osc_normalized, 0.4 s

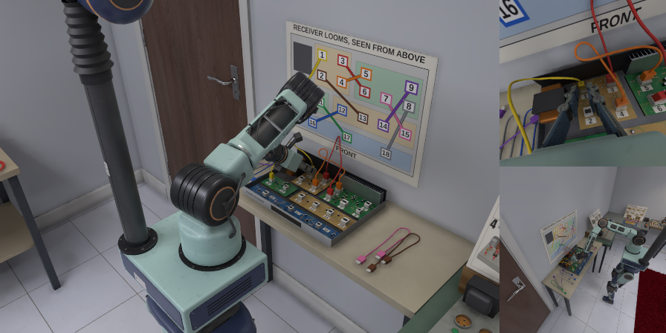R 652 291 49, 75 0 -66, 0 -100 0, 20. Base. Camera -389 -675 991, 52 65 -55, 75 -66 -6

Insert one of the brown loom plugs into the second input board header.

[-0.123, -0.001, 0.131, 0.000, 0.000, 0.000, 0.71, 0.000, 0.000, 0.000]
